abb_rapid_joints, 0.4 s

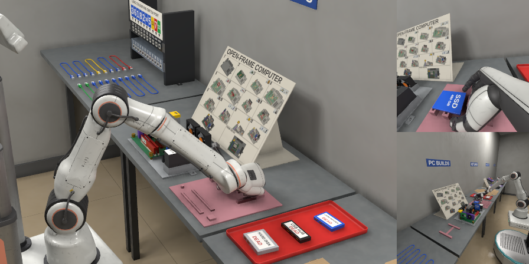R joints 28 18 113 61 60 -75, 645 -45 835, 10 72 -68, 99 -12 1, 56, tips 21 13 177, 21 119 178, 9 62 105, -14 57 94, -31 55 84. Torso joints 324. Base. Camera -474 -1521 1888, 50 76 -42, 84 -55 0
MoveAbsJ [28.3,18.1,112.9,61.1,60.2,-75.1], vmax, fine, tool0;
g_MoveTo 56.2;
Set_thumb [21.5,13.2,176.6];
Set_index [21.1,119.2,178.3];
Set_middle [9.2,62.2,105.1];
Set_ring [-14.2,57.1,93.7];
Set_little [-30.8,55.4,84.2];
Set_torso [324.5];
Set_base [0.0,0.0,0.0];

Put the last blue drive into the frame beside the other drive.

MoveAbsJ [28.3,18.1,112.9,61.0,60.2,-75.0], vmax, fine, tool0;
g_MoveTo 51.9;
Set_thumb [21.5,17.2,176.6];
Set_index [21.1,116.2,178.4];
Set_middle [9.2,62.0,104.7];
Set_ring [-14.3,57.2,93.5];
Set_little [-30.5,55.3,84.2];
